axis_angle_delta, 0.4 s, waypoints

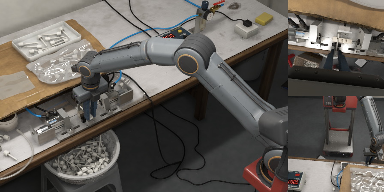R 755 296 61, 11 0 -99, 0 -100 0, 18. Camera -429 994 1383, 58 -47 -67, -61 -79 3

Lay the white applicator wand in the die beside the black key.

position: 0.4 0.0 -0.9; gripper: 1.2
